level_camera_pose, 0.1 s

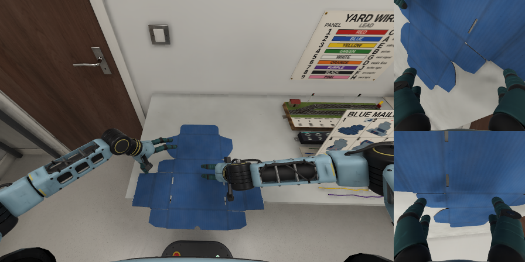R 92 647 285, -14 88 46, -99 -10 -10, 112, tips 18 -66 131, 19 66 131, -19 66 131, -19 -66 131. L -156 639 343, 42 88 24, -74 48 -47, 112, tips 18 81 122, 19 -80 123, -19 -80 123, -19 80 123. Base. Head 1 53. Camera 1504, 0 80 60, 100 0 0
R523662321486588546401490490112t500500500i500500500m500500500r500500500 L461660336542588524426548453112t500500500i500500500m500500500r500500500 B500500500 E500500

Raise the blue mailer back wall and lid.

R519662318484585550402491485112 L457659337550583524440553441112t500501499i500502501m500502501r500497501
